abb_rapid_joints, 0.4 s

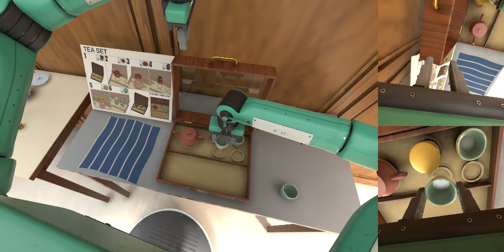R joints 91 35 -104 111 -94 78 -110, 515 -119 909, -1 0 -100, 11 -99 0, 53. L joints 107 21 -83 83 96 -102 -20, 637 63 1208, 15 2 -99, -98 -11 -15, 28. Torso joints 641. Base. Camera 193 -109 1507, 49 19 -85, 32 -95 -2
T_ROB_R: MoveAbsJ [90.9,35.1,-103.7,111.3,-94.0,77.7,-109.6], vmax, fine, tool0;
T_ROB_R: g_MoveTo 52.9;
T_ROB_L: MoveAbsJ [107.2,20.8,-82.6,83.0,96.1,-102.4,-20.2], vmax, fine, tool0;
T_ROB_L: g_MoveTo 28.0;
Set_torso [640.6];
Set_base [0.0,0.0,0.0];

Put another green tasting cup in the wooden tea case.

T_ROB_R: MoveAbsJ [87.7,35.1,-105.6,111.5,-98.0,75.4,-108.5], vmax, fine, tool0;
T_ROB_R: g_MoveTo 48.1;
Set_base [0.1,0.2,0.0];
